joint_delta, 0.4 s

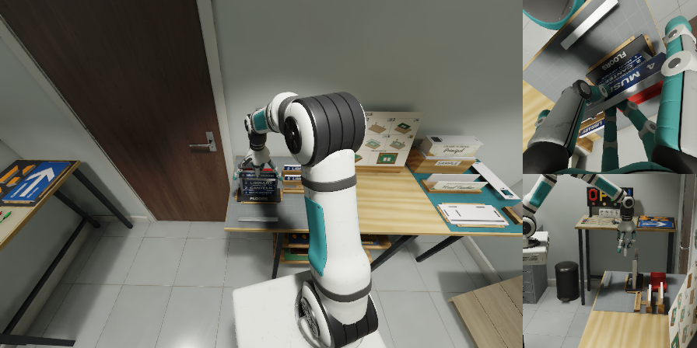R joints -5 26 99 0 54 19, 603 48 233, 0 0 -100, 97 -25 0, 7, tips 0 -11 145, 97 -31 141, 6 10 145, -6 10 145, -97 -31 141. Torso joints 827. Camera 20 169 871, 66 -15 -73, -23 -97 0

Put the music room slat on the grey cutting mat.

R486536589500377514511t500531474i494502503m488476480r514475479l506502503
